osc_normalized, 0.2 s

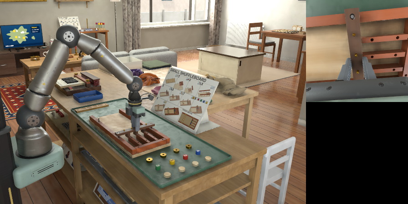R 439 -246 75, 0 0 -100, -29 -96 0, 25. Base. Camera -558 -1156 693, 73 59 -34, 63 -78 0

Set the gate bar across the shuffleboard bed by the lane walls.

[0.000, 0.000, -0.056, 0.000, 0.000, 0.000, 0.99, 0.000, 0.000, 0.000]
